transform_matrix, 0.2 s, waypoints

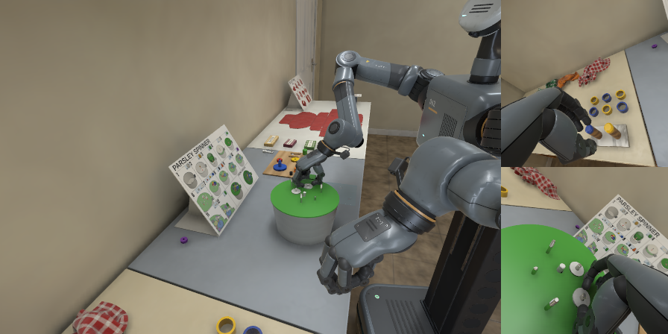R 510 -3 134, 1 1 -100, 100 8 1, 13, tips 17 25 108, 26 65 109, 6 44 69, -13 41 61. L 475 519 289, -1 -1 -100, -97 -25 1, 23, tips 16 -27 124, 25 -67 125, 6 -67 125, -13 -40 66. Base. Camera 565 835 662, 15 -87 -47, -99 -13 -7
right matrix: -0.078 0.997 0.007 0.510 0.997 0.078 0.006 -0.003 0.006 0.007 -1.000 0.134; gripper: 0.013; thumb: 0.017 0.025 0.108; index: 0.026 0.065 0.109; middle: 0.006 0.044 0.069; ring: -0.013 0.041 0.061
left matrix: 0.254 -0.967 -0.005 0.475 -0.967 -0.253 -0.013 0.519 0.011 0.008 -1.000 0.289; gripper: 0.023; thumb: 0.016 -0.027 0.124; index: 0.025 -0.067 0.125; middle: 0.006 -0.067 0.125; ring: -0.013 -0.040 0.066
base: 0.000 0.000 0.000

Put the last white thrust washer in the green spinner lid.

right matrix: -0.078 0.997 0.007 0.509 0.997 0.078 0.006 -0.003 0.006 0.008 -1.000 0.134; thumb: 0.017 0.024 0.108; index: 0.026 0.066 0.109
left thumb: 0.017 -0.027 0.124; ring: -0.013 -0.041 0.066
